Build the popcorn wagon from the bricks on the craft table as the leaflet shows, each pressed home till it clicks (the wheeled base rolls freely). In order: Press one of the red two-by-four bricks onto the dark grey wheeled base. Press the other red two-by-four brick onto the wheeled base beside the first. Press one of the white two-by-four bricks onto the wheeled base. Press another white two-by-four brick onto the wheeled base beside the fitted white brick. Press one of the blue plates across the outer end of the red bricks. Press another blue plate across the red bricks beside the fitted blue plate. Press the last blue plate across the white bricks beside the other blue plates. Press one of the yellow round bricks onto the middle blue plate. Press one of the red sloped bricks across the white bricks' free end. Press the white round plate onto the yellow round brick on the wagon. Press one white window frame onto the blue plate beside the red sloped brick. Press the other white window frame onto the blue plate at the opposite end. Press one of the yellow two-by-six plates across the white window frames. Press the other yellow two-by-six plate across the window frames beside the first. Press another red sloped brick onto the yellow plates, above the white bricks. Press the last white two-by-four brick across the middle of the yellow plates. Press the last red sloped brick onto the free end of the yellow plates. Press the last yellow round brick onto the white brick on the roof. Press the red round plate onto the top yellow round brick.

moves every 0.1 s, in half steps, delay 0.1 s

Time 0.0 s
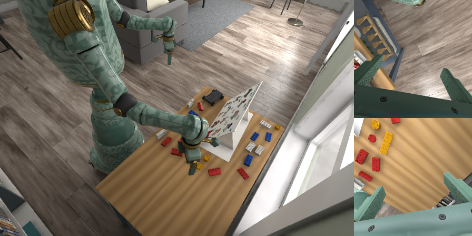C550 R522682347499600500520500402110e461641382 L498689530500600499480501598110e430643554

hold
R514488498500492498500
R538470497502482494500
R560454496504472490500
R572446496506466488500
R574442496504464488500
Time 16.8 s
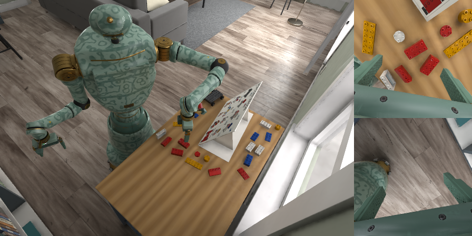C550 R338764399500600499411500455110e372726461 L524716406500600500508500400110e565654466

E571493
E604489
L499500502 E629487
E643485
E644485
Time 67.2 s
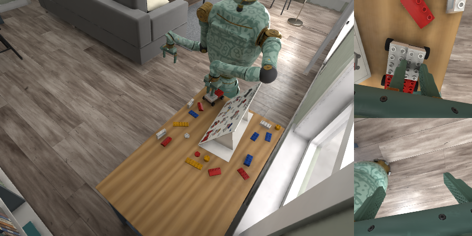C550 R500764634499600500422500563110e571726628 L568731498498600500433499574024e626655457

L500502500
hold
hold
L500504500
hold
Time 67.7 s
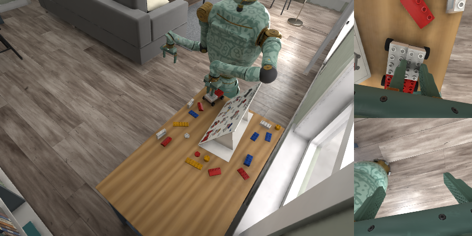C550 R500764634499600500422500563110e571726628 L568731498498600500433499574024e626655457

hold
hold
L500502500
L500500500500500500510
L500500500500500500508
hold
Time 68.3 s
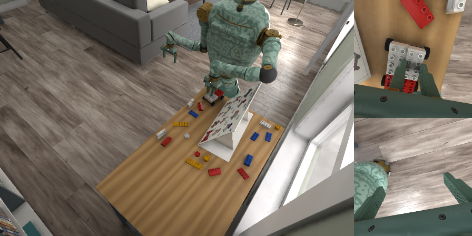C550 R500764634499600500422500563110e571726628 L568731497498600500433499574024e626655457

hold
L500498502
L500490500
L500482500
L500484500
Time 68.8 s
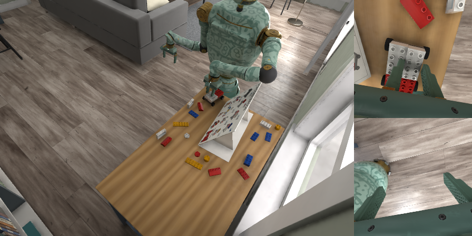C550 R500764634499600500422500563110e571726628 L568731497498600500433499574032e626655457

hold
L502498500
L502498500500500500467
hold
hold
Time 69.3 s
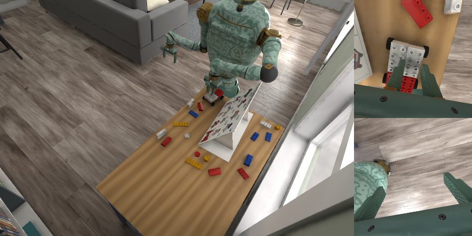C550 R500764634499600500422500563110e571726628 L568729497498600500433499574015e626654457

hold
L500502500
L500506500
L502510502
L502510502
L500510500
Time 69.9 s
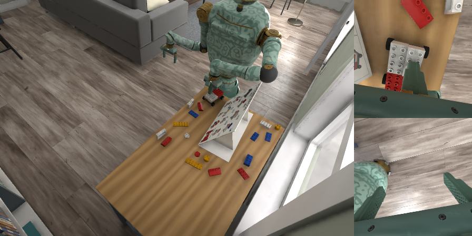C550 R500764634499600500422500563110e571726628 L568729497498600500433499574000e626654457

L500512500
L502518500
L502520500
L500522500
hold
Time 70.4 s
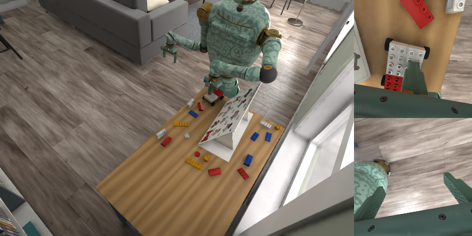C550 R501764634499600500422500563110e571726628 L568731498498600500433499574000e626655457

hold
hold
L502518500
hold
hold
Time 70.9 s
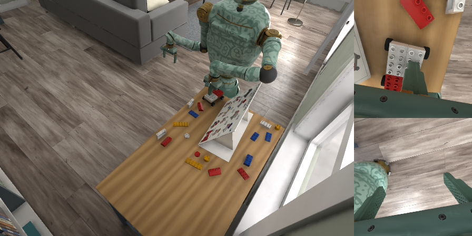C550 R501764634499600500422500563110e571726628 L568731497498600500433499574000e626656457

L502510500
L502500500
L500488500
L500474500
L500454500
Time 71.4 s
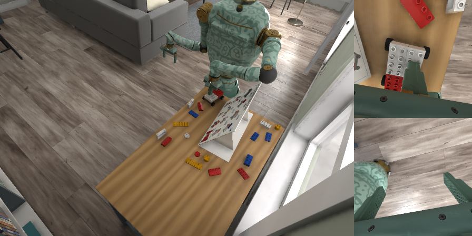C550 R500764634499600500422500563110e571726628 L568731497498600500433499574000e626655457

L500438498500498500500
L508414489500492500500
L520396477500486498500
L536394457500472498500
L550402442502460500540
